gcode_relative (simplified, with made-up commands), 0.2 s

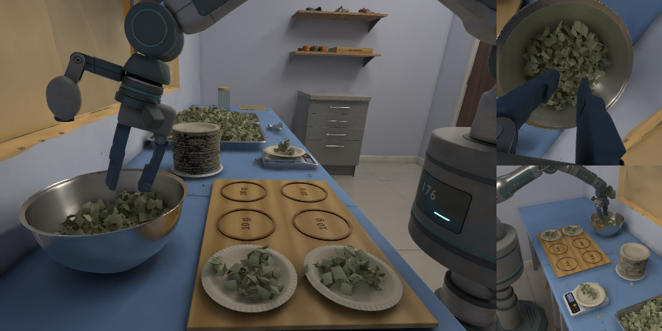R 813 80 151, 31 11 -94, 89 32 33, 34. Base. Camera 617 531 342, -6 -94 -33, -100 5 3

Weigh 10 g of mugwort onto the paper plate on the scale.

G91 G1 X0.7 Y1.8 Z-6.5 A-0.1 B0.2 C7.3 S40.8
